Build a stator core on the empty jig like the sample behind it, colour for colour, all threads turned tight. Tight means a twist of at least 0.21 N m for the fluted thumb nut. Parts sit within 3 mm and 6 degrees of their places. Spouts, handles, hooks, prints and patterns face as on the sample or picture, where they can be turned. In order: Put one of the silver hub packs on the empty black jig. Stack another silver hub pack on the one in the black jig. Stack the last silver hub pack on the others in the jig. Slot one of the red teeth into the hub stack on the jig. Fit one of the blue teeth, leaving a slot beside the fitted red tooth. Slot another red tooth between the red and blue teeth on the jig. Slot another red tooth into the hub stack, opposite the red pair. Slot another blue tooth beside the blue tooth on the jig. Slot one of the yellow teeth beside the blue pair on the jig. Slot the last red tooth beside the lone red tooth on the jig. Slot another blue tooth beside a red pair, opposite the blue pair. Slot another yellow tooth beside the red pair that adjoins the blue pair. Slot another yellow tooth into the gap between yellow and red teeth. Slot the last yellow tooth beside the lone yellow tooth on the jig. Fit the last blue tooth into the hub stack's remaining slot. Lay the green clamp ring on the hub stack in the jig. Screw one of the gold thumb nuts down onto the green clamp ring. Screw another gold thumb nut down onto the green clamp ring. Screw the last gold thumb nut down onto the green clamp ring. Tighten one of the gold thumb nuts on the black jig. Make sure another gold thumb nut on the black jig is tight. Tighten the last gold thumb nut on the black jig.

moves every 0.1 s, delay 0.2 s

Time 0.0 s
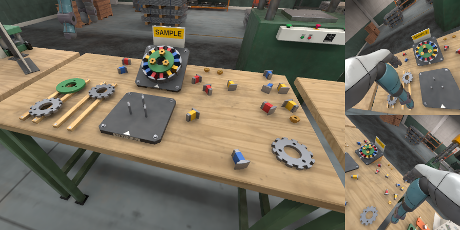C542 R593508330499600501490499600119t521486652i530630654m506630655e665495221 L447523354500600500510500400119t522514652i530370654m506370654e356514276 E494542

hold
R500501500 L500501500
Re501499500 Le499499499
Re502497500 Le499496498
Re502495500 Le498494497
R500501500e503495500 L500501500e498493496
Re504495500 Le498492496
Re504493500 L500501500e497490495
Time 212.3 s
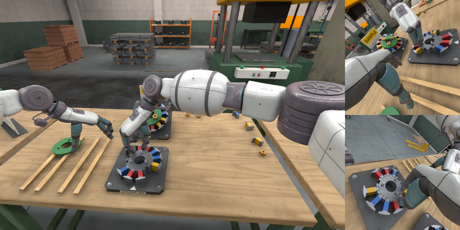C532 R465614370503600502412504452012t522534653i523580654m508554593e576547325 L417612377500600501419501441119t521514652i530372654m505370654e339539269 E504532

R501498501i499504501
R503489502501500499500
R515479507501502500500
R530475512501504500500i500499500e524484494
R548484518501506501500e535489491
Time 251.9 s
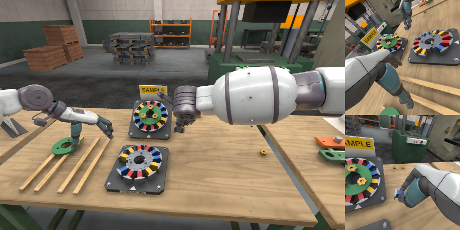C532 R507605391472594521559499581000t521543652i525571654m509556579e608528311 L417612377500600501419501441119t521514652i530372654m505370654e339538268 E504532

R447495465500481501500e483498508
R447496465500481500500e482496508
R447497465499480500500e478498509
R447497466500481501500e477497509
R447498466500481501500e475501510
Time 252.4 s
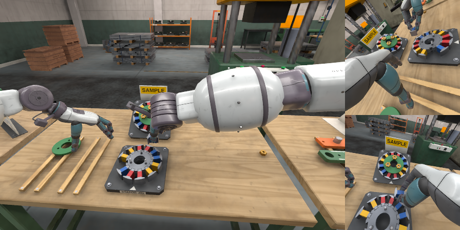C532 R480604373467594511529499596000t521543652i525571654m509556579e600526315 L417612377500600501419501441119t521514652i530372654m505370654e339538268 E504532

R450501469500482501500e475501509
R460509474499485501500t508533486e479506508
R473514482499490501500
R487517491500495501500
R497514497
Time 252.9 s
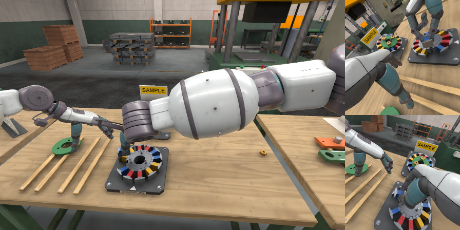C532 R456605357465594500500499600000t522543652i525571654m509556579e587526320 L418612377500600501419501441119t521514652i530372654m505370654e339538268 E504532

R500509500
R500502500
R500499500
hold
hold
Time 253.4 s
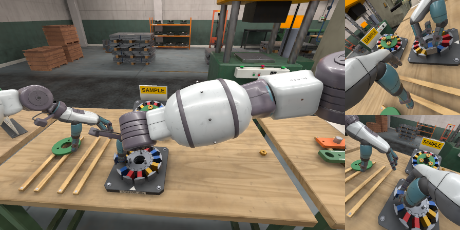C532 R453610356465594500497499600000t522543652i525571654m509556579e585530321 L417612377500600501419501441119t521514652i530372654m505370654e339538268 E504532

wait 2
R500502500499501500500
R500504499498501500500
R500505499
R500505500
R500505500
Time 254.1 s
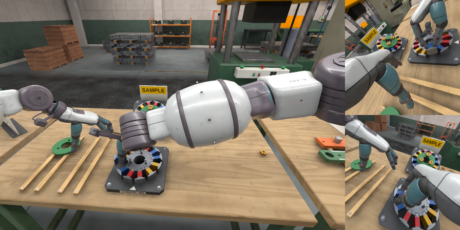C532 R454611356465594499498501600000t522543652i525571654m509556579e585531321 L417612377500600501419501441119t521514652i530372654m505370654e339538268 E504532

R500504500e500500500
Re499499500 Le499500500
hold
hold
hold
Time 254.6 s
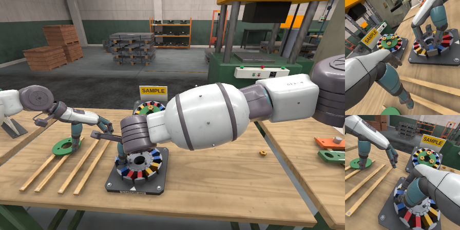C532 R454614356465594498498501600000t522543652i525571654m509556579e585532321 L417612377500600501419501441119t521514652i530372654m505370654e339538268 E504532

hold
hold
hold
hold
R500502499500500501500
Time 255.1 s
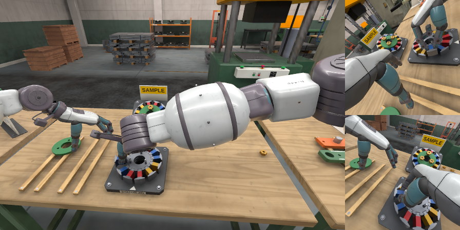C532 R454613356465594498498501600000t522543652i525571654m509556579e585532321 L417612377500600501419501441119t521514652i530372654m505370654e339538268 E504532

R500505499
R501507500500500501500
R501507500500500501500
hold
hold
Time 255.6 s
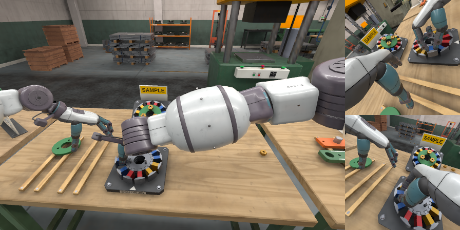C532 R454615356464593499498501600000t522543652i525571654m509556579e585534321 L417612377500600501419501441119t521514652i530372654m505370654e339538268 E504532

hold
R500500499t506526490i504475489
Rt502509497i501491497
Rt500499500i501500500
Ri501500500
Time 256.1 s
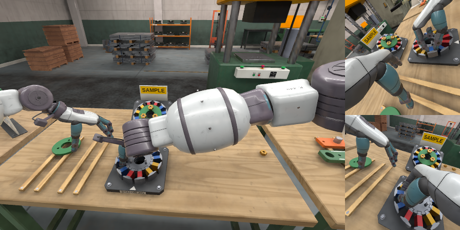C532 R454616356463593499498501600001t522543652i524572654m509556579e586535321 L417612377500600501419501441119t521514652i530372654m505370654e339538268 E504532

R500500500t501499500i501500500
Ri500500499
Rt501497500i500502500
Rt500493500i499507500m500499504
Rt499492501i498508500m500498509
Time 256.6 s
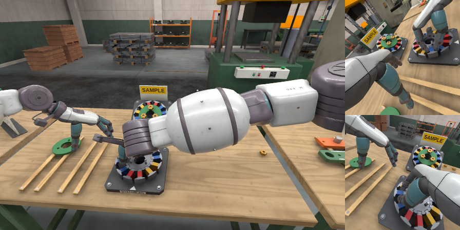C532 R454616356463593499498501600004t522541652i525574654m509556579e586535321 L417612377500600501419501441119t521514652i530372654m505370654e339538268 E504532

Rt499492501i498509500m500498509
Rt498493501i497508500m500499508
R501497500i498508501m500500505
R501493500t497494501i498508501e501490499
R501485501i498506501m499501502
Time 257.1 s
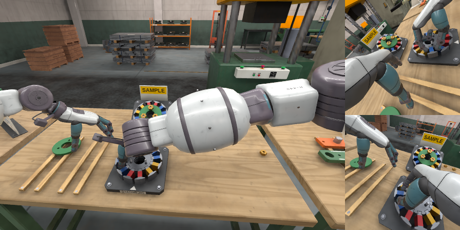C532 R454615356463593499498501600011t523535652i523580653m509554590e586535321 L417612377500600501419501441119t521514652i530372654m505370654e339538268 E504532

R500480500500500498500i498504501
R499483496499500492500t500502500i500497500m500500501
R498491493498500485500t501504500i501495500
R498497491498499481500e465468503
R498500491498499481500e462470502
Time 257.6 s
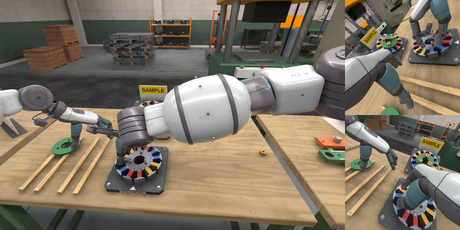C532 R454608355469595498498502600018t521531653i522586655m509554592e584528321 L417612377500600501419501441119t521514652i530372654m505370654e338538268 E504532

R499500491498499482500i500499500
R500501493499500485500
R502504497499500490500
R504509499
R505511501500500499500
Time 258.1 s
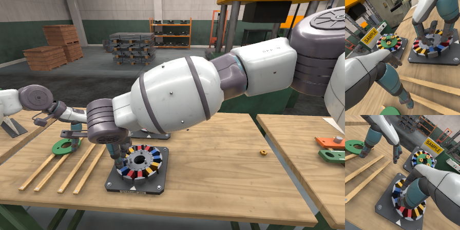C532 R455609350498600495498505600014t521534653i523582655m509554593e567515322 L418612377500600501419501441119t521514652i530372654m505370654e339538268 E504532

R505512501
R504515500
R503516500e499507502
R502512500i499502501e499503501 Le500501500
Ri499502501
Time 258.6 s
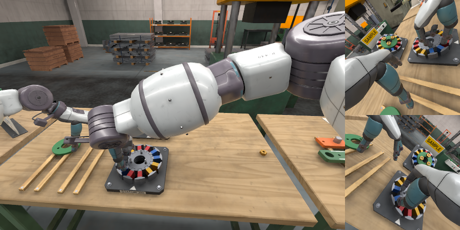C532 R456613351500600496498504600013t521534653i524580654m509554593e566517323 L417612377500600501419501441119t521514652i530372654m505370654e339538269 E504532

Ri499504501
hold
R501505500i499504501 L499501501
R501497500 L493502502
R503488500499499500500i498505501 L484502504
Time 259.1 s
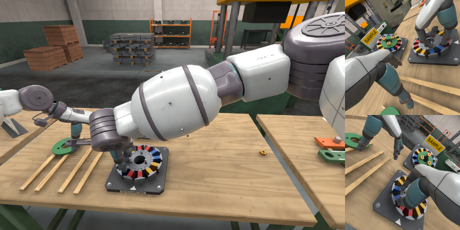C532 R457614351500600496498504600013t521534653i523580654m509554593e566518323 L417612377500600501419501441119t521514652i530372654m505370654e339539269 E504532

R516479505499494500500i499502500e523487493 L469503508500501500500
R532476509500489500500i500499500e544485488 L457503510
R550483515501483500500e565489482 L449503512
R561494517501479501500e575500478 L446504513e497503498
R566502519501478501500e578506473 L446506513499500501500e501502501
